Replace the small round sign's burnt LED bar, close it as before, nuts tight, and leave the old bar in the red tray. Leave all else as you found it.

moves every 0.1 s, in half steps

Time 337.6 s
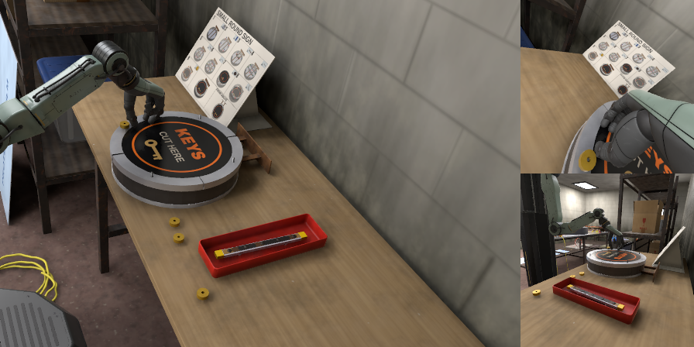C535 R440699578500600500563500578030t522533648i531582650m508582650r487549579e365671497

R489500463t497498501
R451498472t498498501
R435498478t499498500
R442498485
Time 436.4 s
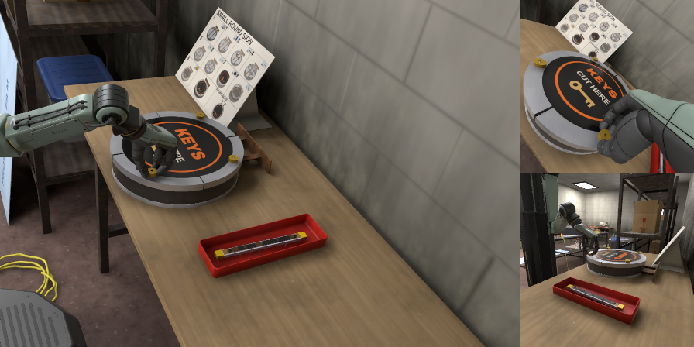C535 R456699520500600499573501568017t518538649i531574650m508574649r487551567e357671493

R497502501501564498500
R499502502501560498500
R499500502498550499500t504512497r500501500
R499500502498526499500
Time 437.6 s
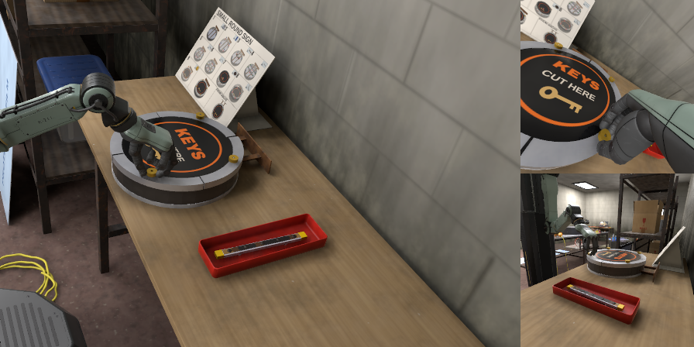C535 R456699520500600500596500527021t518536649i531575650m509576650r487552567e348670490

Rt500497500i500503500m500503500
Rt501494500i500507500m500507500r500499503
Rm500508500r500498506
Rm500504500r500499506
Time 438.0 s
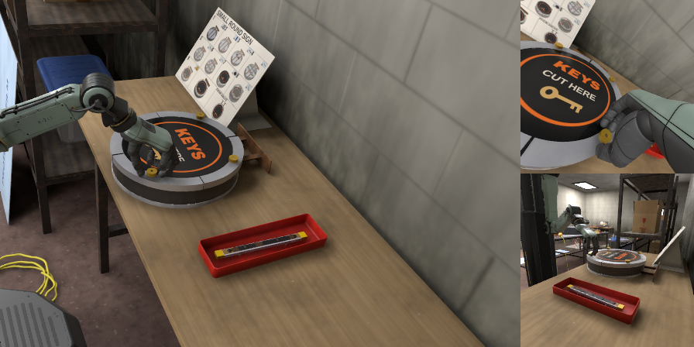C535 R456699520500600500596500527032t519531649i531581650m509582650r487551570e348670490

Rr500499507
Rm500499500r500499506
Rr500498505
hold
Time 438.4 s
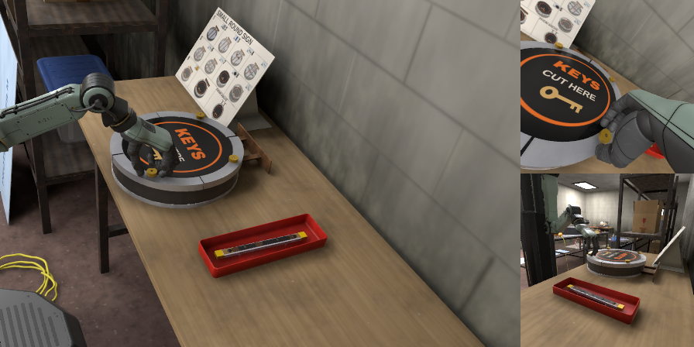C535 R456699520500600500596500527034t519530649i531582650m509583650r487548579e348670490

R502498501
R510500517
R523504534
R536504536
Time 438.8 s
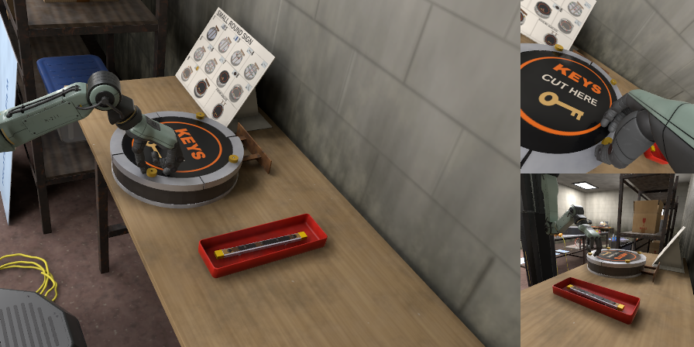C535 R459699525500600499596500527036t520527649i531582650m509583650r487548579e352670490

R544502525t500502500
R546498500502500501500t499505499
R541498475t498505499
R532500449t496503499
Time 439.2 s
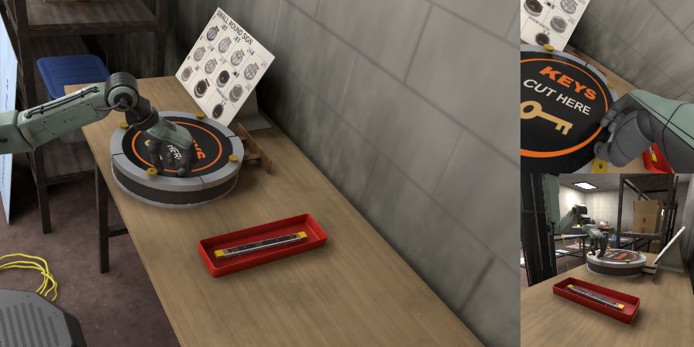C535 R468699524499600500596501527031t522532648i531582650m509583650r487548579e361671493

R516502436t495501500
R485500458t497499500
R455498491t500498500
R447500515
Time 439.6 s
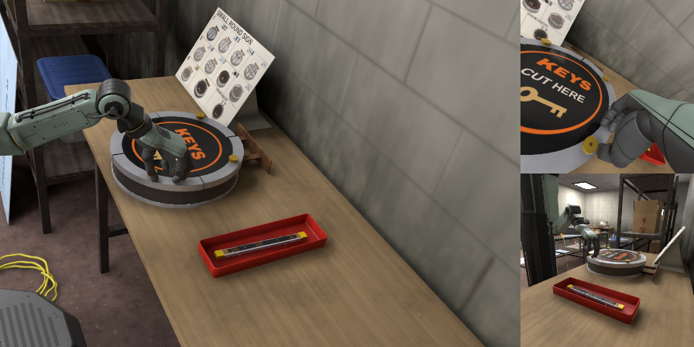C535 R465699517499600500596500527032t518532648i531582650m509583650r487548580e357671492

R454500525
R474500538t505499501
R496500545t507500501
R521500541t507503500
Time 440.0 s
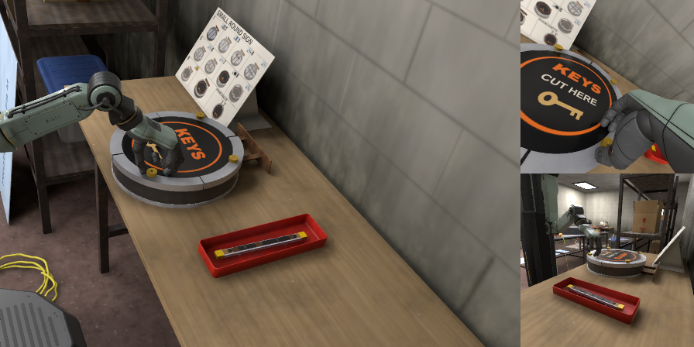C535 R459699525500600500596500527038t520526649i531582650m509583650r487548580e352670491

R541500528t505506500
R546500500t502505499
R541500475t499504499
R530500452t496501500
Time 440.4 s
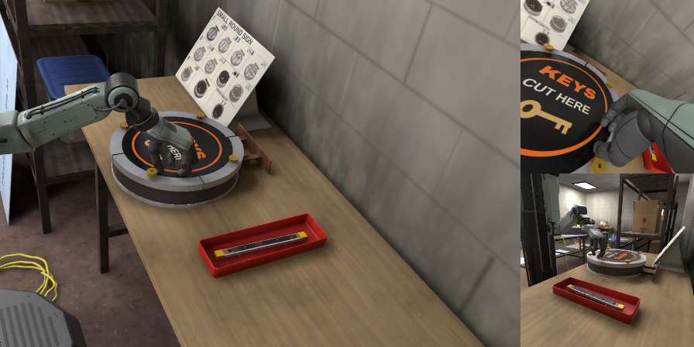C535 R468699523499600500596501527031t523532648i531582650m509583650r487548580e361671493

R514500440t495499500
R485500458t496497500
R455500491t499498500
R446500516
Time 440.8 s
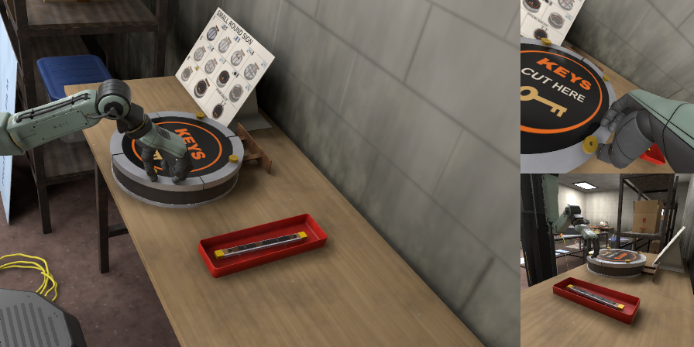C535 R465700517499600500596501527033t519530648i531582650m509583650r487548580e357671492

R455498528
R474500538
R498500547t506501500
R521500541t506504500
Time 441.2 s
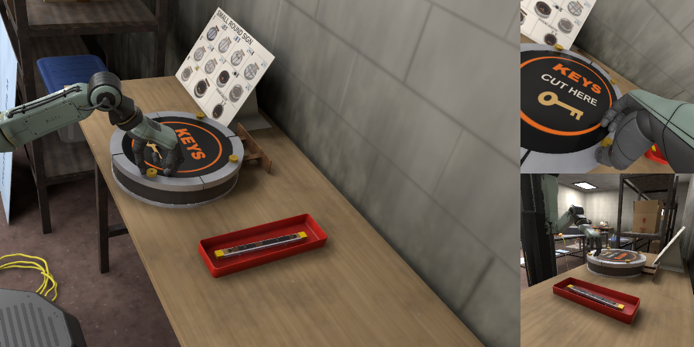C535 R458699524500600500596500527038t518525649i531582650m509583650r487548580e352670491

R541500528t505506500
R546500500t501506500
R541498475
R530498452t497500500
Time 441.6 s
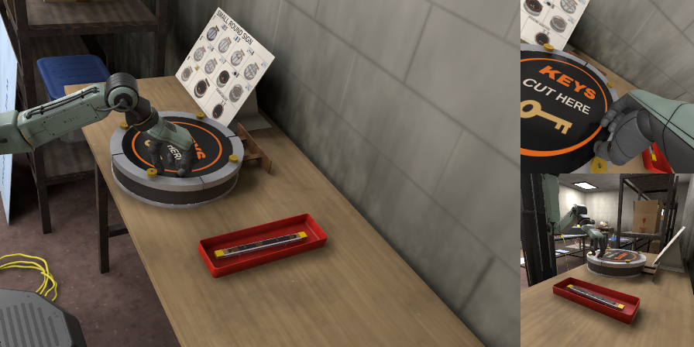C535 R468699523499600500596501527031t523533649i531583650m509583650r487548580e361671493

R514500440t496498500
R485500461t497497500
R454500493
R438500514
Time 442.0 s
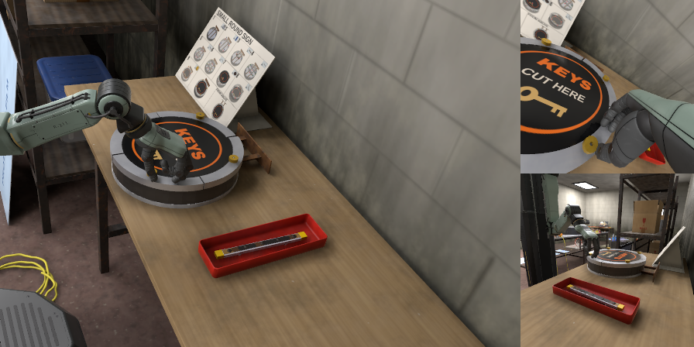C535 R463699517500600500596500527032t517531649i531582650m509583650r487548580e357671492

R437498522
R459498518t504499500
R486500507
hold
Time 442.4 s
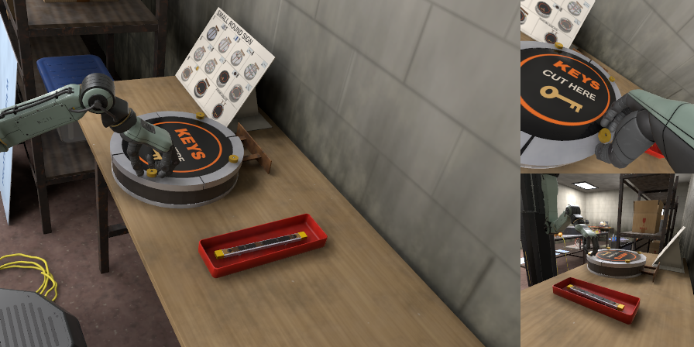C535 R455699520500600500596500527033t520530649i531583650m509583650r487548580e348670490

hold
R514500522t499500500
R526500540
R538500537
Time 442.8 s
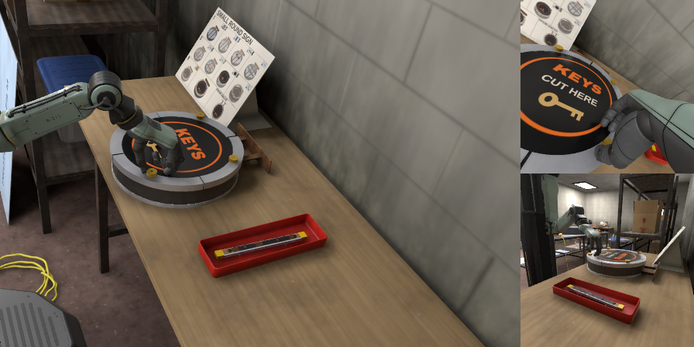C535 R459699525499600500596501527037t519526649i531582650m509583650r487548580e353670491

R546500521
R548500496t499506499
R542500470t498506499
R530498448
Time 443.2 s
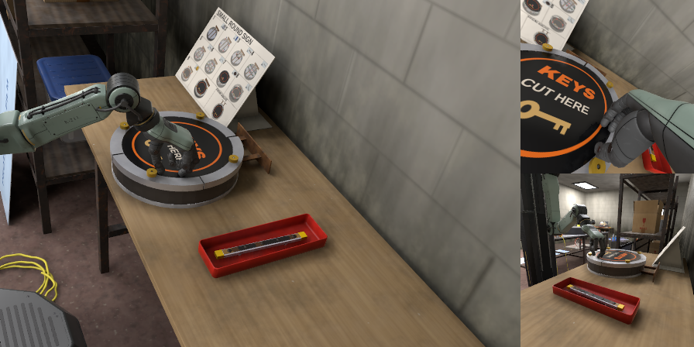C535 R468699523499600500596501527032t520532648i531583650m509583650r487548580e361671493

R513500438t496501500
R481500463t499499500
R453500495t500498500
R447500518
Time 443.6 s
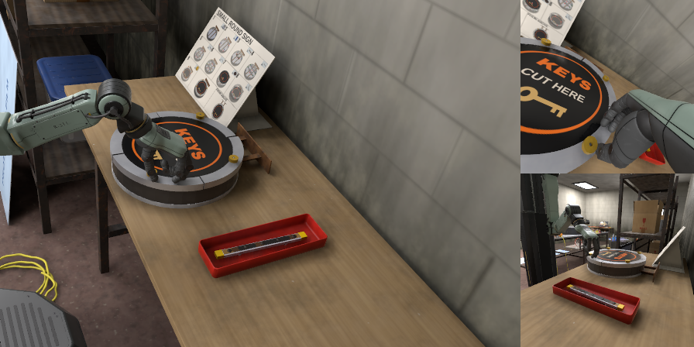C535 R465699517499600500596500527032t519531648i531582650m509583650r487548580e357671492

R458500527
R477500538500500500500t505498501
R498500547t508501501
R523500542t508505500
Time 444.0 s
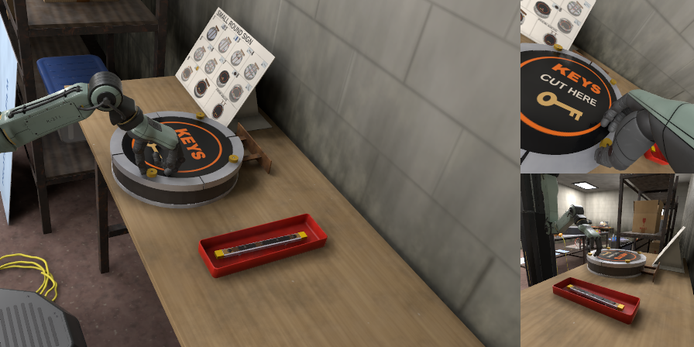C535 R459699525500600500596500528039t519524649i531582650m509583650r487548580e353670491

R543500526t505508499
R547500498t501508499
R541500472t500505500
R529498450t498500500
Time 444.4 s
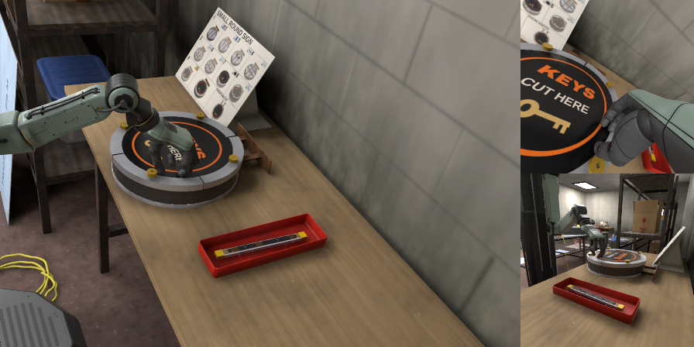C535 R468699523499600500596501527031t523533649i531583650m509583650r487548580e361671493

R513498441t497498500
R483498464
R455500496
R447502518t499499500
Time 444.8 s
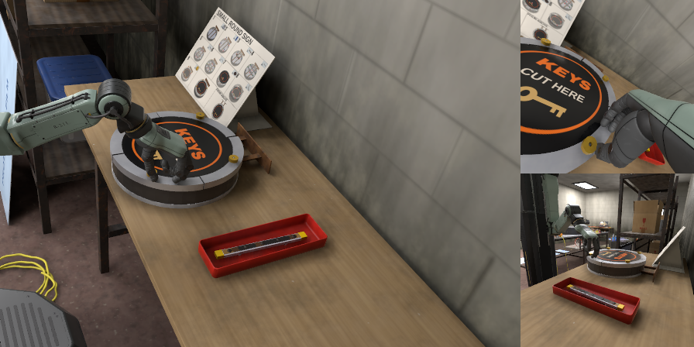C535 R463699517500600500596500527032t518532648i531582650m509583650r487548580e357671492

R457500529
R476500539
R498500547t507501500
R523500542t508504500
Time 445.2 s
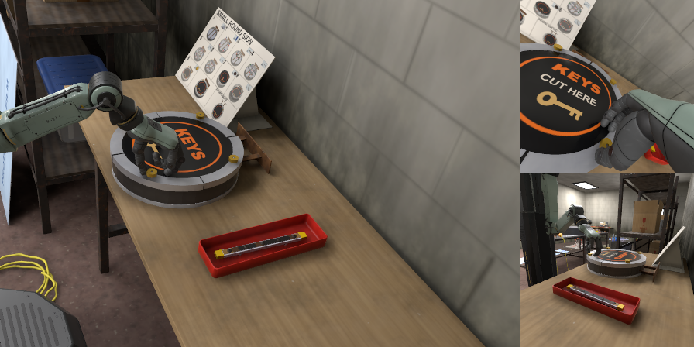C535 R459699525500600500596500527040t519524649i531582650m509583650r487548580e353670491

R543500526t506508499
R549500499t502509499
R542498473t499507499
R529498450t497502500
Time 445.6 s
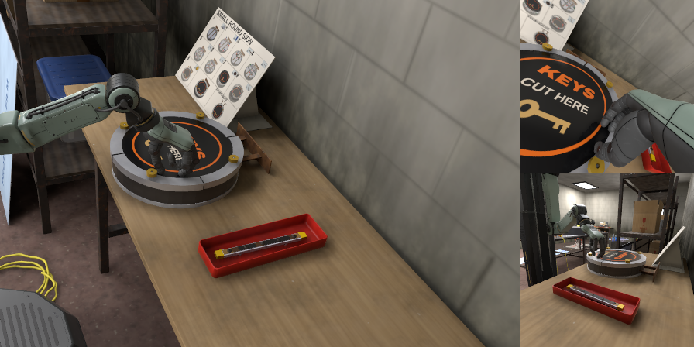C535 R468699524500600500596501527031t523532648i531583650m509583650r487548580e361671493

R513500441t497499500
R482500466t498498500
R455500496t498498500
R447500518
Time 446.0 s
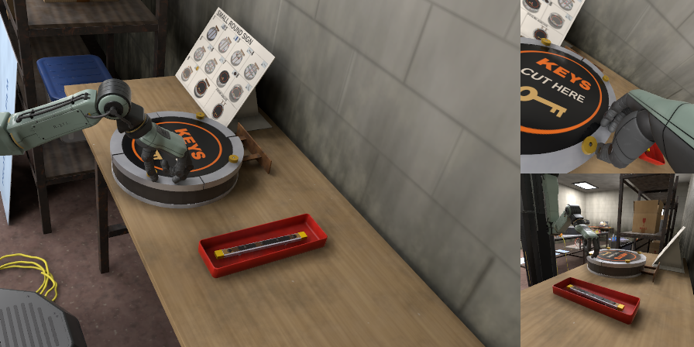C535 R463699517500600500596500527032t517532648i531582650m509583650r487548580e357671492

R458500527
R476500539t504499501
R498500547t507501501
R523500542t508504500
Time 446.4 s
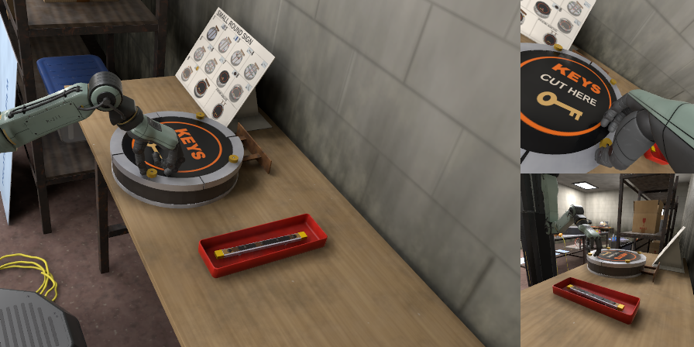C535 R459699525500600500596500527040t519524650i531582650m509583650r487548580e353670491

R543500526t506508499
R549500499t503509499
R542498473t500507499
R529498450t497502500
